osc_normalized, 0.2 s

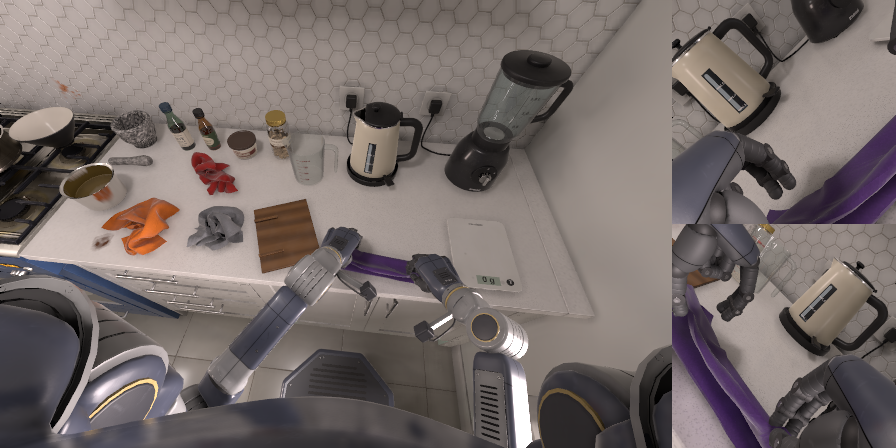R 351 -163 495, 29 12 -95, 88 36 31, 0, tips 16 46 122, 21 59 125, 4 58 124, -13 55 121, -28 57 109. L 399 1 492, 22 -8 -97, -91 33 -23, 39, tips 15 -20 125, 23 -74 126, 6 -74 126, -10 -40 66, -21 -39 60. Base. Head 6 57. Camera 101 6 1095, 54 5 -84, 10 -100 0

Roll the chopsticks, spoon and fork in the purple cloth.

[0.000, 0.000, 0.000, 0.000, 0.000, 0.000, 1.00, 0.000, 0.000, 0.000, 0.000, 0.000, 0.000, 0.000, 0.000, 0.000, 0.000, 0.000, 0.000, 0.000, 0.000, 0.000, 0.003, -0.001, 0.002, 0.000, 0.000, 0.000, 0.13, 0.000, 0.008, 0.000, 0.000, -0.009, 0.000, 0.000, -0.009, 0.000, 0.000, 0.000, 0.000, 0.000, 0.000, 0.000, 0.000, 0.000, 0.000, 0.000, 0.000]
